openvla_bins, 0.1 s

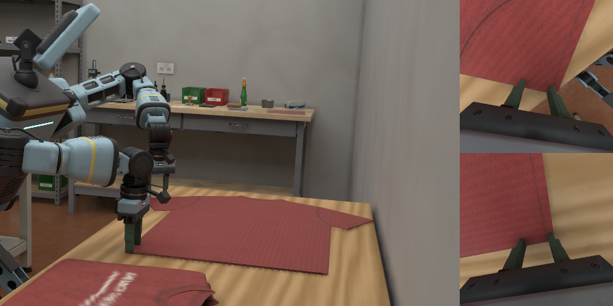R -243 228 1485, -5 98 17, -17 16 -97, 45. L -248 138 2002, -5 99 16, -92 2 -38, 45. Base. Camera 492, 5 -99 -16

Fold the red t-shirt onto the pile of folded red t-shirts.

128 128 128 128 128 128 103 128 129 128 128 128 128 104 128 128 128
